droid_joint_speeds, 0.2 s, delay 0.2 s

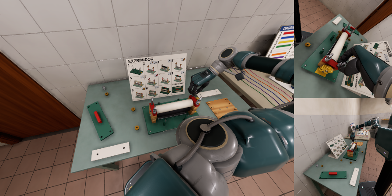R joints 66 125 -87 98 140 -75 -99, 194 -523 174, -1 0 -100, 50 87 0, 10, tips 15 31 125, 25 54 126, 7 59 125, -10 43 56, -22 42 50. Torso joints 692. Base. Head -43 52. Camera 105 -58 607, 45 -42 -78, -68 -73 0

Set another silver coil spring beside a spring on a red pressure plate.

[0.01, -0.02, -0.06, -0.01, -0.01, 0.05, -0.03, 1.00, 0.000, 0.000, 0.000, 0.000, 0.000, 0.000, 0.000, 0.000, 0.000, 0.000, 0.000, 0.000, 0.000, 0.000, 0.000, 0.000, 0.000, 0.000, 0.00, 0.00, 0.00]
